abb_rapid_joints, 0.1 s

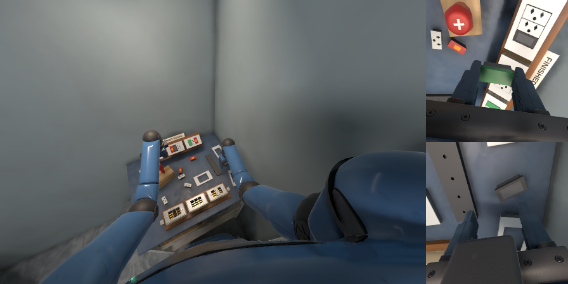R joints 4 23 61 0 -84 -19, 564 -250 61, 0 0 -100, 26 -97 0, 62. L joints -9 30 75 -2 -88 -64, 667 127 213, 29 -1 -96, 92 29 27, 46. Torso joints 831. Base. Camera 104 -22 932, 60 -18 -78, -28 -96 0
T_ROB_R: MoveAbsJ [4.1,22.5,61.4,0.1,-83.9,-19.3], vmax, fine, tool0;
T_ROB_R: g_MoveTo 61.7;
T_ROB_L: MoveAbsJ [-9.3,30.0,75.1,-2.1,-88.4,-63.9], vmax, fine, tool0;
T_ROB_L: g_MoveTo 45.7;
Set_torso [831.3];
Set_base [0.0,0.0,0.0];

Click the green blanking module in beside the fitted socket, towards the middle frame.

T_ROB_R: MoveAbsJ [5.5,27.5,53.0,0.1,-80.5,-32.6], vmax, fine, tool0;
T_ROB_L: MoveAbsJ [-13.9,28.5,75.4,-1.4,-89.6,-60.3], vmax, fine, tool0;
T_ROB_L: g_MoveTo 37.3;
Set_base [0.1,-0.1,0.0];
